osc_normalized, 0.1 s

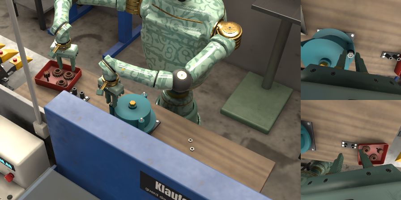R 453 -345 220, 0 0 -100, 37 -93 0, 48. L 470 -85 155, 0 0 -100, -11 -99 0, 26. Base. Camera 1424 693 1404, -60 -37 -71, -54 84 3

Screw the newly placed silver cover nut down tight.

[0.000, 0.000, 0.000, 0.000, 0.000, 0.000, 0.13, 0.004, 0.005, 0.001, 0.003, -0.003, 0.321, 0.53, 0.000, 0.000, 0.000]
